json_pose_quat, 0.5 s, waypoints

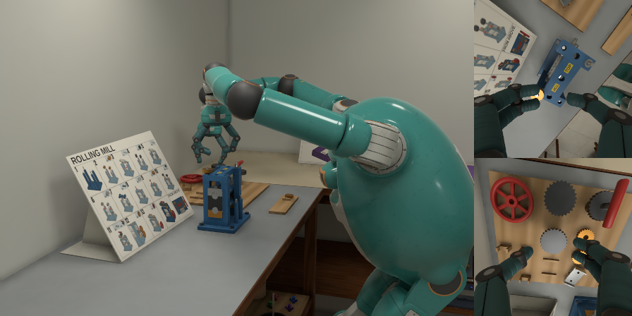R 554 -412 918, -1 0 -100, -100 8 1, 62, tips 0 -40 145, 12 39 146, -12 39 146. L 489 -33 1019, 0 0 -100, -98 -22 0, 36, tips 0 27 130, 12 -26 130, -12 -26 131. Base. Camera 313 1593 1369, 7 -97 -22, -100 -7 -1
{"right": {"position": [0.554, -0.412, 0.918], "rotation": [0.002, 0.677, -0.736, -0.002], "gripper": 0.062, "thumb": [0.000, -0.040, 0.145], "index": [0.012, 0.039, 0.146], "middle": [-0.012, 0.039, 0.146]}, "left": {"position": [0.489, -0.033, 1.019], "rotation": [0.000, -0.781, 0.624, 0.001], "gripper": 0.036, "thumb": [0.000, 0.027, 0.130], "index": [0.012, -0.026, 0.130], "middle": [-0.012, -0.026, 0.131]}, "base": [0.000, 0.000, 0.000]}

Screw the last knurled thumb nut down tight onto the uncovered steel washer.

{"right": {"position": [0.555, -0.412, 0.918], "rotation": [0.001, 0.678, -0.735, -0.002]}, "left": {"position": [0.416, -0.115, 0.999], "rotation": [0.001, -0.937, 0.348, 0.001], "middle": [-0.012, -0.025, 0.130]}}
